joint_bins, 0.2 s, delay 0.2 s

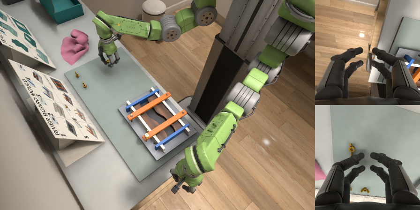R joints 28 -14 61 61 128 137 -3, 442 -387 887, 0 1 -100, -23 97 1, 13, tips 19 -14 146, 18 14 147, -18 14 147, -18 -14 146. L joints 13 3 69 35 129 136 -146, 550 308 947, 0 0 -100, 14 -99 0, 20, tips 19 18 147, 18 -18 147, -18 -18 146, -18 17 146. Torso joints 747. Base. Camera 794 357 1789, -37 -37 -85, -78 62 7

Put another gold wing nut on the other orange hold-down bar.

132 131 126 126 129 127 128 25 128 128 128 128 128 128 128 128 128 128 128 128 128 128 128 128 128 128 128 40 128 128 128 128 128 128 128 128 128 128 128 128 128 128 128 128
